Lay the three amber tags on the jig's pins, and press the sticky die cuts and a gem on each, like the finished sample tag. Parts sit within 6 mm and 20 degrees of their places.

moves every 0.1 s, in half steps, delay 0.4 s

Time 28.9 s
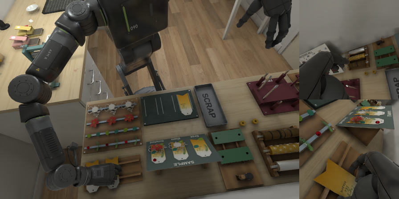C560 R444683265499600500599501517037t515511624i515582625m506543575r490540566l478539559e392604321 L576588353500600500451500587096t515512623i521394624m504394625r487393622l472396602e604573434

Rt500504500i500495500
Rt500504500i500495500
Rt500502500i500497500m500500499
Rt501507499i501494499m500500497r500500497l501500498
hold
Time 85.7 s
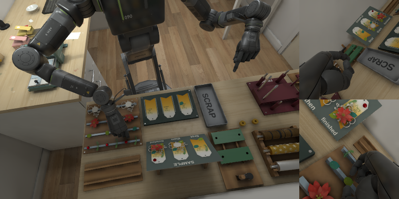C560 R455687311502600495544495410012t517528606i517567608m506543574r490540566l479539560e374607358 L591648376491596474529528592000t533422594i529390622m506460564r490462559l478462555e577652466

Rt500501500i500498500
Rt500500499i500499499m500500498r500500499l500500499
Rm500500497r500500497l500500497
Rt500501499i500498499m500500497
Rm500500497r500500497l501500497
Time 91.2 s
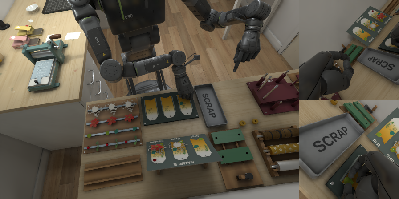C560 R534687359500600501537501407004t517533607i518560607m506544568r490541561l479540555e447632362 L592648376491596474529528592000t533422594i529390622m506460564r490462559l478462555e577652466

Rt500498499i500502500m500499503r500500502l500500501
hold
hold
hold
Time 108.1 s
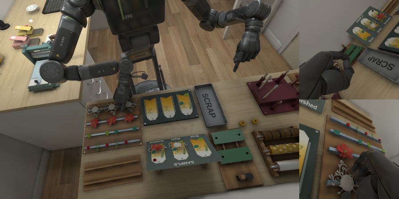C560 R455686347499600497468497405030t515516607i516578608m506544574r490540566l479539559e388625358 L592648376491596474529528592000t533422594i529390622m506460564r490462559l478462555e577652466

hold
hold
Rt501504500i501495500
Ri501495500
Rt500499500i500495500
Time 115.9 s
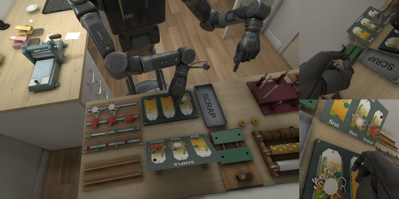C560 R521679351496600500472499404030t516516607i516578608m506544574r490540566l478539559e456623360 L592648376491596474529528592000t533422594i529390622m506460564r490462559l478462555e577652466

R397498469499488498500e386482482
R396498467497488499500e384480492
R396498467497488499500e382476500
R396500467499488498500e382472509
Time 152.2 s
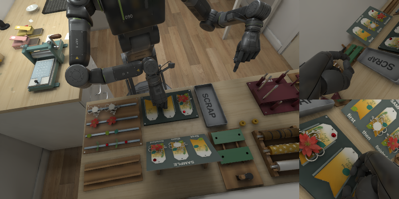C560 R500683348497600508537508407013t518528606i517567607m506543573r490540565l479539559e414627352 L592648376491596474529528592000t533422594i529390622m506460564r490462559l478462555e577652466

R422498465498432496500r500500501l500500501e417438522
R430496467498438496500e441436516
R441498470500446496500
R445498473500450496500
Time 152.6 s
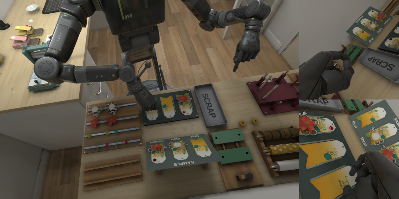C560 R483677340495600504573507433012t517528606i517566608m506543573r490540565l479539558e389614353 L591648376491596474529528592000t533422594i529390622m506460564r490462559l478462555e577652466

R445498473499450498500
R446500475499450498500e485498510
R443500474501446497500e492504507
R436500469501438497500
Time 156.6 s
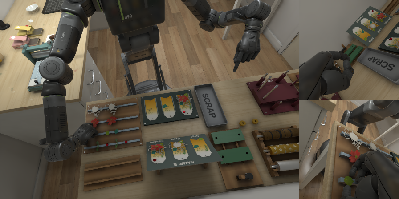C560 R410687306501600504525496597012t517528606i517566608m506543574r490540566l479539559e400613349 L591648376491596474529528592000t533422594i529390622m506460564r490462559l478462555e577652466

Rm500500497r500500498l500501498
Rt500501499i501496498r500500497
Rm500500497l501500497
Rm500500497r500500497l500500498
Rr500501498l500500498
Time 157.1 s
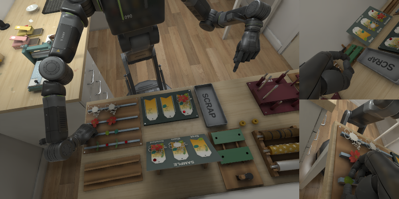C560 R410687306501600504525496597006t517531607i518562608m506543574r490540566l479539559e400613349 L591648376491596474529528592000t533422594i529390622m506460564r490462559l478462555e577652466

Ri500498500
hold
R498498501
hold
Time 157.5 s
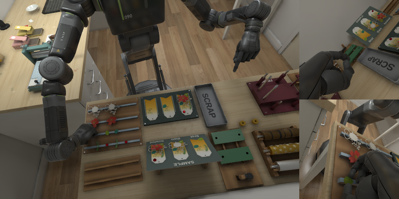C560 R410687306501600504525496597005t517532606i518560607m506543570r490540562l479540556e400612349 L591648376491596474529528592000t533422594i529390622m506460564r490462559l478462555e577652466

R498496501r499500499
R501486502500502500500t500501500i500497499
R507470505502506499500
R524460514500516500500t500502499e450468504
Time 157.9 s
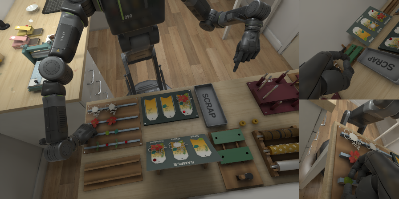C560 R410687306501600504525496597004t517532606i518560608m506543569r490541561l478540555e400612349 L591648376491596474529528592000t533422594i529390622m506460564r490462559l478462555e577652466

R548458526499530498500
R570464537499542498500
R585476543500552500500
R592488548500560500500e443494529
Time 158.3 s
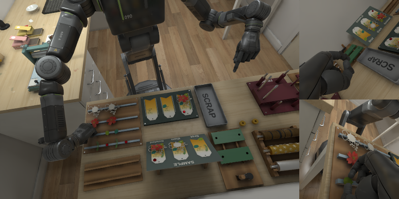C560 R411684306501600504527496596004t517532606i518559608m506543569r490541561l478540555e397611349 L591648376491596474529527592000t533422594i529390622m506460564r490462559l478462555e577652466

R595494549499566498500e448492526
R595496549499568498500
R592498548500568500500
R588500546500568500500
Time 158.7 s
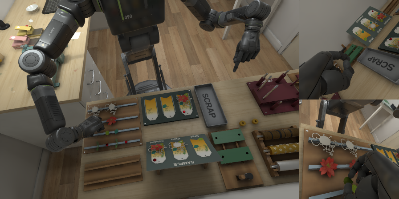C560 R424677313501600503552497585003t517533606i518559608m506543569r490541560l478540555e384606353 L591648376491596474529528592000t533422594i529390622m506460564r490462559l478462555e577652466

R585500545499568498500e481488510
R579498541499564498500
R571498535499556498500
R562500530499550498500e515472485
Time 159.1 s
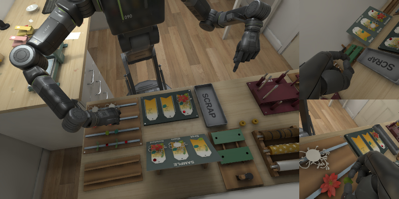C560 R444677323501600502586498552003t517533606i518559608m506543569r490541560l478540555e374604358 L591648376491596474529528592000t533422594i529390622m506460564r490462559l478462555e577652466

R557498530500546500500e525472480
R555498530500542500500e525492482
R552500529502540499500e520528491
R557500530502544499500e523560497
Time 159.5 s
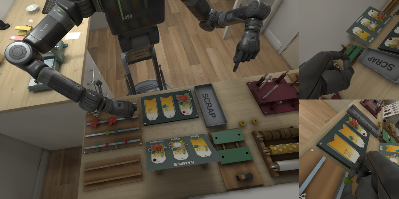C560 R460677331501600500600499509003t517533606i518559608m506543569r490541560l478540555e372601359 L591648376491596474529528592000t533422594i529390622m506460564r490462559l478462555e577652466

R568498534500554500500e542586498
R580500539498564501500
R591496542498568501500
R595496542500566500500
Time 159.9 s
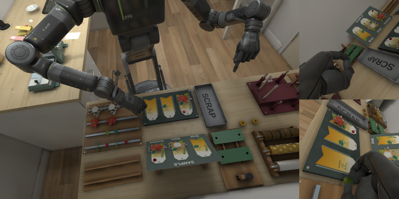C560 R472677337501600500598499478003t517533606i518559608m506543569r490541560l478540555e377600355 L591648376491596474529528592000t533422594i529390622m506460564r490462559l478462555e577652466

R594498545500562500500
R586504542498554501500e635554502
R572514536498542501500e618542512
R554522528500532500500e588534516
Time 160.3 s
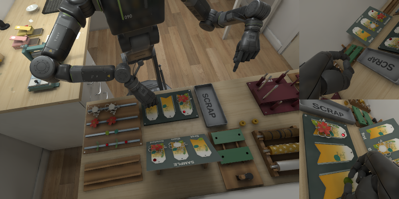C560 R488677345500600500580500440003t517533606i518559608m506543569r490541560l478540555e390618354 L591648376491596474529528592000t533422594i529390622m506460564r490462559l478462555e577652466

R532528517500518500500
R514526509500508500500
R502516504
hold
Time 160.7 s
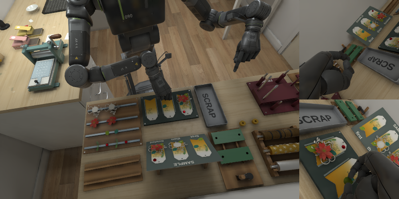C560 R507678354500600500551500414003t517533606i518559608m506543569r490541560l478540555e417630354 L592648376491596474529528592000t533422594i529390622m506460564r490462559l478462555e577652466

hold
R499506498500508500500
R498514496500514500500
R496516497
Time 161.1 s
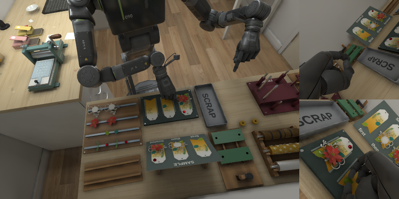C560 R512683357500600500543500410003t517533606i518559608m506543569r490541560l478540555e424634357 L591648376491596474529528592000t533422594i529390622m506460564r490462559l478462555e577652466

R497512499
R497508499
R498506501
Rt500499500i500500499m500500501r500500501l501500501
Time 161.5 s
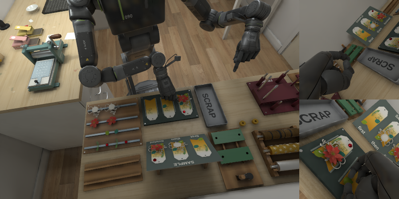C560 R512685356500600500538500408003t517533606i518559608m506543569r490541560l478540555e425635358 L592648376491596474529528592000t533422594i529390622m506460564r490462559l478462555e577652466

Rt500495501i500505500m500500502r500500502l501500502
Rt500493501i499509500m500501504l500500503
Rt500493501r500500502
Rt500496500i499505500m500500504r500500502l500500502
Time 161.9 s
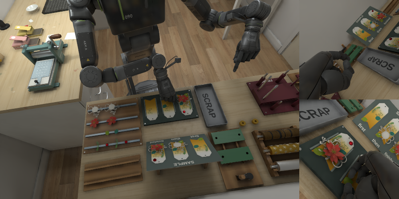C560 R511687356500600500537500407003t517533606i518559608m506543569r490541560l478540555e425636358 L592648376491596474529528592000t533422594i529390622m506460564r490462559l478462555e577652466

Rr500500502
Rm500500501r500500502
hold
Rl501499501
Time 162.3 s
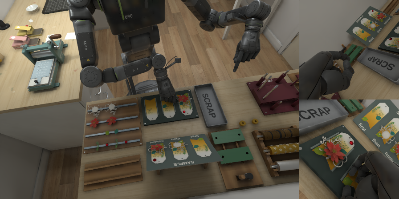C560 R511688356500600500537500407014t517527607i517567608m506544572r490541563l478540558e425637358 L592648376491596474529528592000t533422594i529390622m506460564r490462559l478462555e577652466

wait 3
R497498499
hold
R497498499
hold
hold
R496496502501500502500
R495494507504500503500
R492494515508500502500
R487496523509500504500
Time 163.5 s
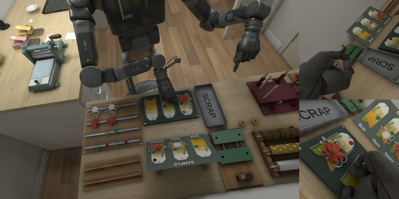C560 R511687356500600500537500407016t517525607i517569608m506544574r490541566l479539560e425636358 L592648376491596474529528592000t533422594i529390622m506460564r490462559l478462555e577652466

R486496521509500504500
R489496517508500502500
R494502510
R497506504
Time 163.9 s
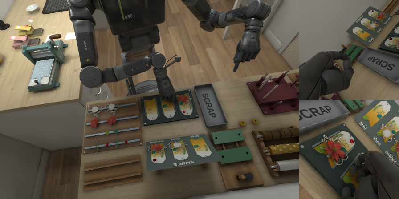C560 R510687359498600504537504407016t517525607i517569608m506544574r490541566l479539560e425636358 L592648376491596474529528592000t533422594i529390622m506460564r490462559l478462555e577652466

R498506501
R497506499
R497508499
R497510499
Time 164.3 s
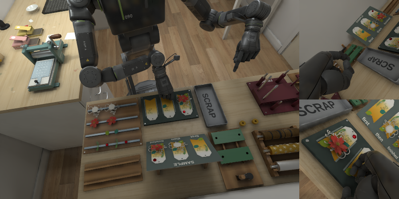C560 R509687362497600508537509408016t517525607i517569608m506544574r490541566l479539560e424637359 L592648376491596474529528592000t533422594i529390622m506460564r490462559l478462555e577652466

R498510501501500502500
Ri500502502
R496508502i499502503
hold
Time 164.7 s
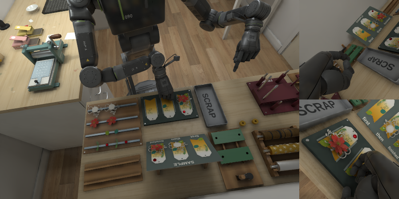C560 R509688362497600508537508407016t517525607i517568606m506544574r490541566l479539560e424638359 L591648377491596474529528592000t533422594i529390622m506460564r490462559l478462555e577652466

Ri499503504
R496504502e503494496
R496496500t500503500i500500503
R490478494501496502500t500502499i500499500
R479460486501490502500t500503499i501497498m500500498r500500498l500501498
R459452470500480500500t500503499m500500497r500500497l500500497
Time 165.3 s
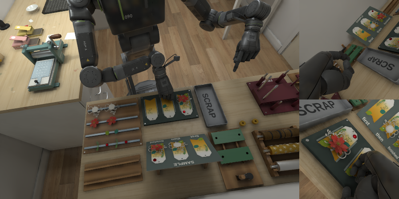C560 R509688362497600507537508407015t517525607i517567606m506544574r490541566l479539560e424638359 L591648377491596474529528592000t533422594i529390622m506460564r490462559l478462555e577652466

R438456452499472498500m500500497r500500497
R422470440499466498500t500501501i500501501m500500502r500500502l500500502e389446480
R418484437498462496500t499500500i500499500m500500502r500500502l500500501e384444492
R418494435498458496500t500500501i500499501m500500503r500500503l500500502
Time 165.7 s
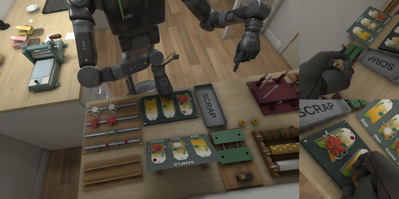C560 R507683361496600507540508409013t518527606i517567608m506544574r490541565l479539559e422635357 L592648376491596474529528592000t533422594i529390622m506460564r490462559l478462555e577652466

R418498435496456497500t500501500i500499500m500500501r500500501l501500500
R418498435496454497500t501502500i500498500m500500498r500500498l501501498
R416498436499452498500t500501500i499499500m499500500r500500501l501500500
R416500436499452498500m500500501r500500501l500500501
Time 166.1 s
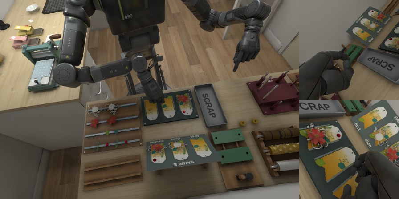C560 R492677349496600505560507421010t517529606i518566607m506544573r490540565l478539559e401624353 L591648376491596474529528592000t533422594i529390622m506460564r490462559l478462555e577652466

R418500435498452496500t500499500e446444518
R421498438499454494500e460454515
R428496441500458496500e474472512
R428500443498458496500
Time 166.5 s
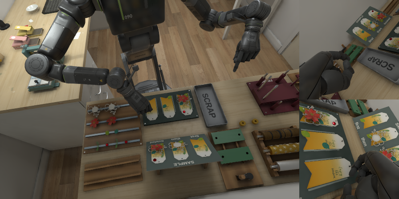C560 R475677335496600502583505445008t518531606i518564607m506544573r490540565l479539558e380613357 L591648376491596474529528592000t533422594i529390622m506460564r490462559l478462555e577652466

R425498441498456496500
R422500440501456497500
R421498438501456497500
R421500438500458496500
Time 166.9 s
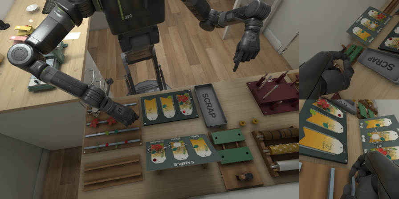C560 R458677322498600501597502474009t518530606i518564608m506544574r490540566l479539560e371604361 L591648376491596474529528592000t533422594i529390622m506460564r490462559l478462555e577652466

R421500438500462496500
R426502442499466498500
R438504452500474500500
R453510464500480500500
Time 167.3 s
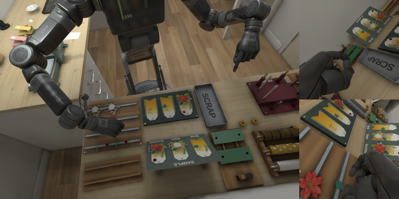C560 R442677308500600500600500505009t518530606i518564608m506544574r490540566l479539560e371607361 L591648376491596474529528592000t533422594i529390622m506460564r490462559l478462555e577652466

R472518477498488501500
R484518488
R492510498
hold
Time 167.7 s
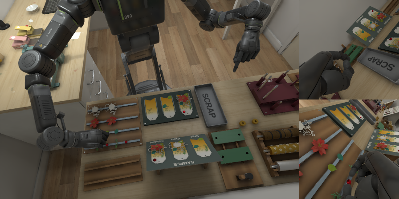C560 R427678297503600501596496529009t518530606i518564608m506544574r490540566l479539560e381610355 L591648376491596474529528592000t533422594i529390622m506460564r490462559l478462555e577652466

R498498501500500500500
hold
hold
R501498502
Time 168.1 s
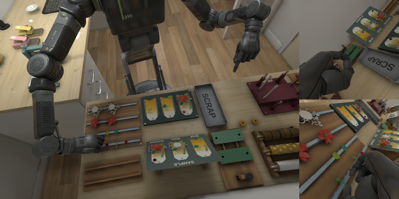C560 R423681293503600501594497534009t518530606i518564608m506544574r490540566l479539560e388612353 L591648376491596474529527592000t533422594i529390622m506460564r490462559l478462555e577652466

hold
hold
R498516513500502500500e487500505
R496530522501504502500
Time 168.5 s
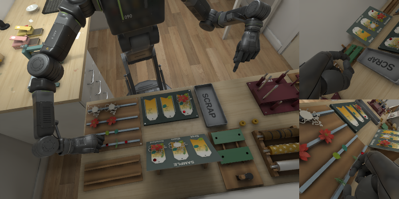C560 R423681293504600501594496534009t518530606i518564608m506544574r490540566l479539560e388612353 L591648376491596474529528592000t533422594i529390622m506460564r490462559l478462555e577652466

R496528518
R498518508500502500500
R499510503
R501506502
